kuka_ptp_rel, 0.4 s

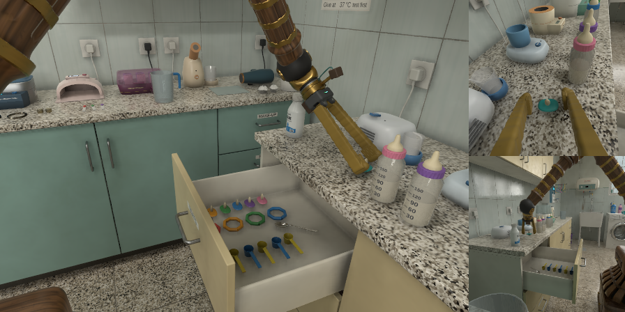R joints -27 40 97 121 -62 130, 921 195 292, 33 -68 -66, -90 -44 0, 70. Camera 339 -324 647, 34 83 -45, 93 -38 1

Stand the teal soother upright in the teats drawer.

PTP_REL {A1 0.19, A2 0.44, A3 0.09, A4 -0.38, A5 0.31, A6 0.43}
GRIP(30.0)
